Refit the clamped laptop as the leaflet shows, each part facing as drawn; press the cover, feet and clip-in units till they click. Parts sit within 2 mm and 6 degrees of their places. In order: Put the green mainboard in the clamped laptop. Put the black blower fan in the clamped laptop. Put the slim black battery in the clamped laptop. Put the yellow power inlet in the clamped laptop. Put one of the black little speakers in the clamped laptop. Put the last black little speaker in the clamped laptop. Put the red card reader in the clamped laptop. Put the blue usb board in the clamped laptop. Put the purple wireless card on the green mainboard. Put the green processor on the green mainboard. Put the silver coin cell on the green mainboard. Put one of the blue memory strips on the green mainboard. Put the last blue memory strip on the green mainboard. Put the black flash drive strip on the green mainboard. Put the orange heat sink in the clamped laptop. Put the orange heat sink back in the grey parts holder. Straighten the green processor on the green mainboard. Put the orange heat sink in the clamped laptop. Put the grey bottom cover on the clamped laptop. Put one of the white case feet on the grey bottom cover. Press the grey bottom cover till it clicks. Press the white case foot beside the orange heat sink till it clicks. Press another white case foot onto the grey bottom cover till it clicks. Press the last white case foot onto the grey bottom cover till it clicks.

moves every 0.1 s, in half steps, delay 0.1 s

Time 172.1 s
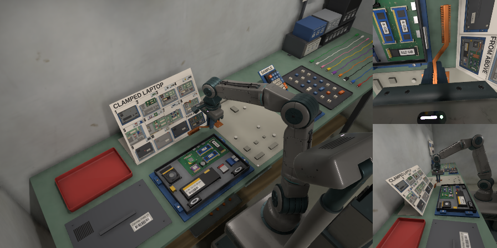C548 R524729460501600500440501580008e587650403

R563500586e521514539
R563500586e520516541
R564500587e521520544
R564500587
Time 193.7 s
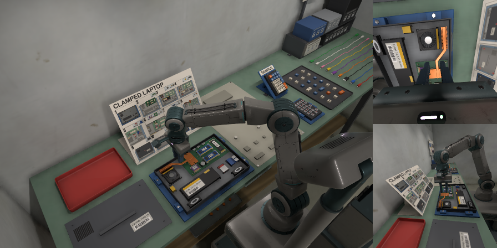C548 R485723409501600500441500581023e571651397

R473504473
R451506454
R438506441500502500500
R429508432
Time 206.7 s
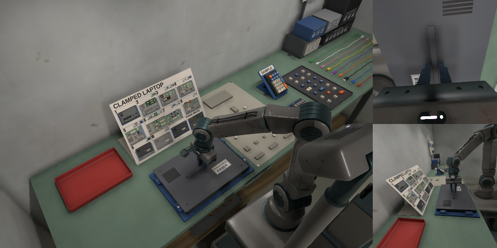C548 R511733406501600500441500581018e584638377

R500492500
hold
hold
R500500500500500500482
hold
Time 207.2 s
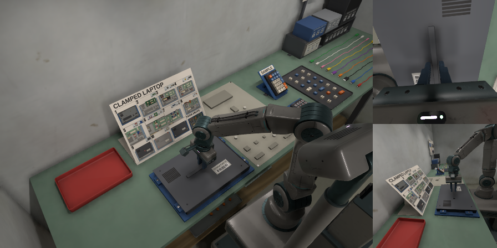C548 R510732406501600500441500581018e585638376

hold
hold
R500504500
R500510500
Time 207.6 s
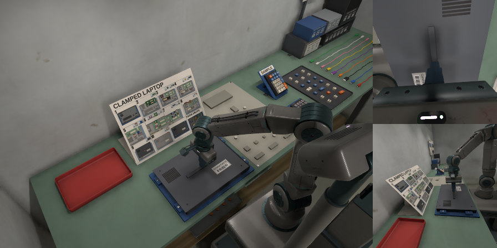C548 R510732406501600500441500581000e585638376

R500512500
R500508500
hold
R500506500
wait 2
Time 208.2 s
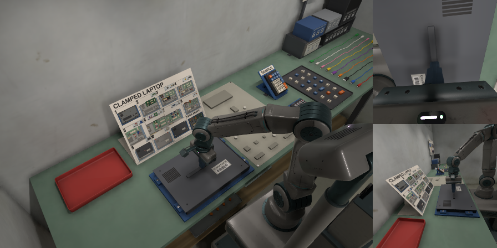C548 R510734406501600500441500581000e584638378

R500510500
R500516500
R500522500
R500526500
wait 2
R504510502
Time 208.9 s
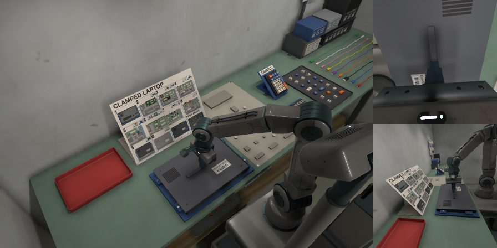C548 R510734406500600501441500581000e584638378

R509492509
R530476530500504500500
R548466552500510500500
R562476568500514500500
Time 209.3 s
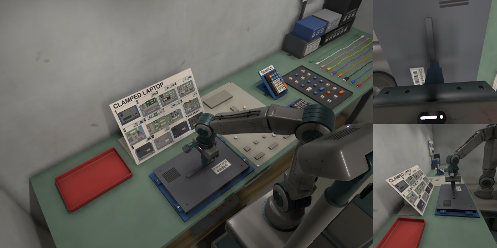C548 R515730410501600500443500582000e586638375

R570490576500516500525
R573498578500516500500
R573500578500516500500
R572502580500518500500
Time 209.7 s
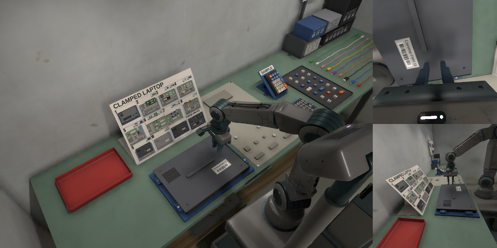C548 R529728426500600500452500588025e588637370

R572502580501518498500
R572502580501516498500
R573506578503516499500
R568518571502516501500
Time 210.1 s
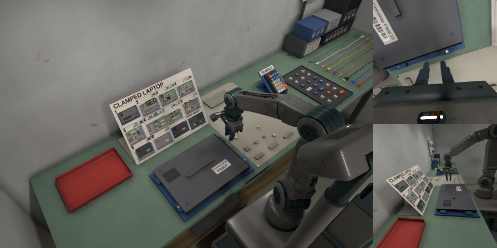C548 R544729443500600499464501593025e589637374

R555532560500514500500
R534538539
R516536517501504498500
R505522503
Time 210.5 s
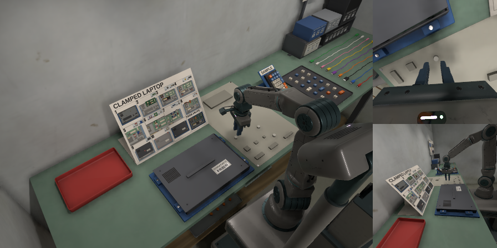C548 R554735453500600499471501596025e590638383

hold
hold
hold
R497510501
R496522500
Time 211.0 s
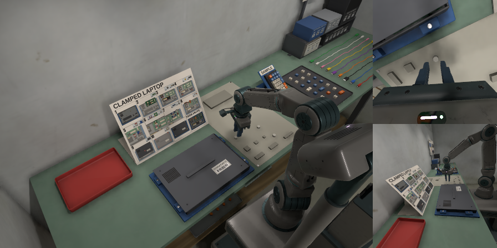C548 R555737453501600500472500596025e590638384

R495530502
R497532501
R497528501e506502521
R498520499
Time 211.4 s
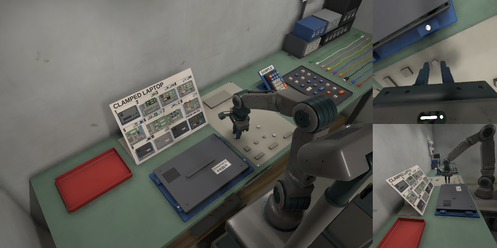C548 R554743454501600500472500596025e590639388

R500510500
R500504500
hold
R500500500499500502475
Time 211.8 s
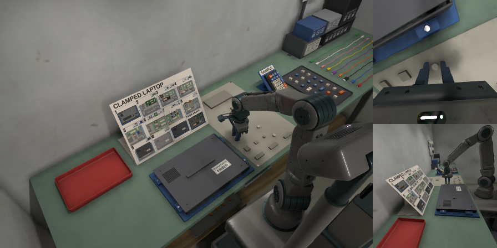C548 R554745454501600500472500596025e590639390

R500500500
R502500501500500500500
hold
R500498500
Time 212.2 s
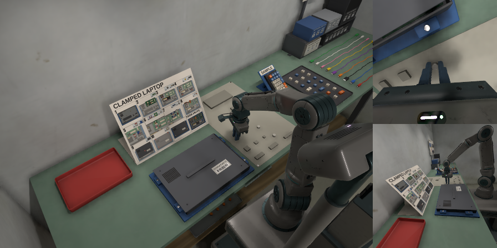C548 R554745454500600499472501596015e590639390

R500486500
R498470499
R496446498
R491430496
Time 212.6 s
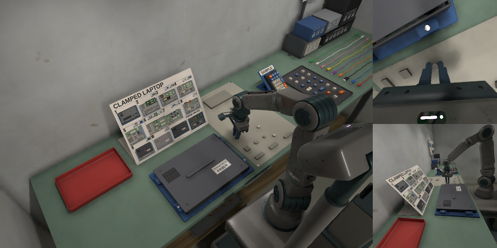C548 R554742454500600500472500596015e590639388

R469434481
R441450465
R420472454
R410488447
